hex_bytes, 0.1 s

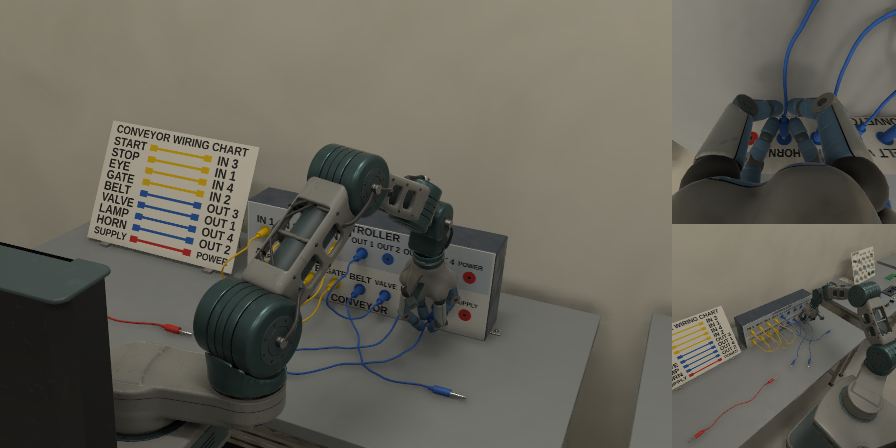R 221 772 1383, 12 96 27, -37 -21 91, 17, tips 0 -15 158, 19 0 158, 0 21 159, -21 0 159. Base. Camera 1625, 2 38 92, 100 -5 0

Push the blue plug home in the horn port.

800800800800800800FF180082C7F07C28007E48007C07E483E8007E4800800800
